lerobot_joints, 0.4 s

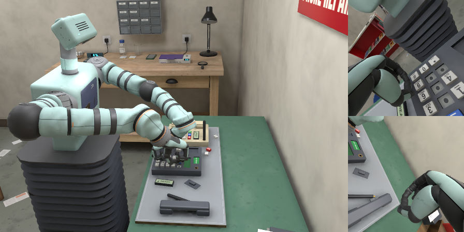R joints 105 99 -102 108 117 -49 15, 495 -360 215, 0 0 -100, 91 42 0, 0, tips 14 33 90, 16 42 91, 6 37 57. L joints 90 -4 -71 38 155 -123 -71, 406 -128 66, 0 0 -100, 99 11 0, 0, tips 14 -34 90, 17 -42 91, 6 -37 55. Torso joints 259. Base. Camera 578 -1141 756, -10 90 -43, 99 10 -3
{"right_j1.pos": 105.4, "right_j2.pos": 99.1, "right_j3.pos": -101.6, "right_j4.pos": 108.3, "right_j5.pos": 117.4, "right_j6.pos": -49.5, "right_j7.pos": 15.1, "right_grip.pos": 0, "right_thumb_x.pos": 14.2, "right_thumb_y.pos": 33.3, "right_thumb_z.pos": 89.9, "right_index_x.pos": 16.1, "right_index_y.pos": 42.4, "right_index_z.pos": 91.3, "right_middle_x.pos": 5.7, "right_middle_y.pos": 37.0, "right_middle_z.pos": 56.9, "left_j1.pos": 90.1, "left_j2.pos": -4.3, "left_j3.pos": -70.9, "left_j4.pos": 37.9, "left_j5.pos": 154.5, "left_j6.pos": -122.9, "left_j7.pos": -71.4, "left_grip.pos": 0, "left_thumb_x.pos": 14.4, "left_thumb_y.pos": -33.8, "left_thumb_z.pos": 90.0, "left_index_x.pos": 16.6, "left_index_y.pos": -42.2, "left_index_z.pos": 90.8, "left_middle_x.pos": 5.6, "left_middle_y.pos": -36.6, "left_middle_z.pos": 55.3, "t1.pos": 258.6, "forward.pos": 0.0, "left.pos": 0.0, "turn_left.pos": 0.0}

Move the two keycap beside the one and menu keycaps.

{"right_j1.pos": 105.4, "right_j2.pos": 99.0, "right_j3.pos": -101.6, "right_j4.pos": 108.3, "right_j5.pos": 117.4, "right_j6.pos": -49.5, "right_j7.pos": 15.2, "right_grip.pos": 0, "right_thumb_x.pos": 14.7, "right_thumb_y.pos": 35.1, "right_thumb_z.pos": 88.8, "right_index_x.pos": 16.9, "right_index_y.pos": 40.7, "right_index_z.pos": 89.9, "right_middle_x.pos": 5.7, "right_middle_y.pos": 36.5, "right_middle_z.pos": 56.2, "left_j1.pos": 89.9, "left_j2.pos": -2.8, "left_j3.pos": -70.8, "left_j4.pos": 40.1, "left_j5.pos": 154.6, "left_j6.pos": -122.1, "left_j7.pos": -70.1, "left_grip.pos": 0, "left_thumb_x.pos": 14.2, "left_thumb_y.pos": -32.4, "left_thumb_z.pos": 89.4, "left_index_x.pos": 16.7, "left_index_y.pos": -43.7, "left_index_z.pos": 90.7, "left_middle_x.pos": 5.6, "left_middle_y.pos": -37.2, "left_middle_z.pos": 55.8, "t1.pos": 258.6, "forward.pos": 0.2, "left.pos": 0.1, "turn_left.pos": 0.0}
